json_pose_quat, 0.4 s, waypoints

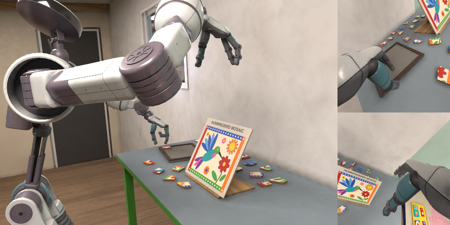R 648 -244 546, 0 0 -100, 100 0 0, 119, tips 21 -14 152, 30 130 154, 6 130 155. L 552 442 84, -5 -16 -99, -94 35 0, 24, tips 21 -27 153, 22 -89 155, 9 -54 93. Base. Camera 221 -1223 538, 23 96 -16, 97 -24 -6
{"right": {"position": [0.648, -0.244, 0.546], "rotation": [0.001, -0.707, -0.707, -0.002], "gripper": 0.119, "thumb": [0.021, -0.014, 0.152], "index": [0.030, 0.130, 0.154], "middle": [0.006, 0.130, 0.155]}, "left": {"position": [0.552, 0.442, 0.084], "rotation": [0.067, 0.568, -0.819, 0.049], "gripper": 0.024, "thumb": [0.021, -0.027, 0.153], "index": [0.022, -0.089, 0.155], "middle": [0.009, -0.054, 0.093]}, "base": [0.000, 0.000, 0.000]}

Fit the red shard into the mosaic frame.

{"left": {"position": [0.493, 0.362, 0.085], "rotation": [0.063, 0.316, -0.946, 0.024], "thumb": [0.021, -0.026, 0.153], "index": [0.022, -0.088, 0.155]}}
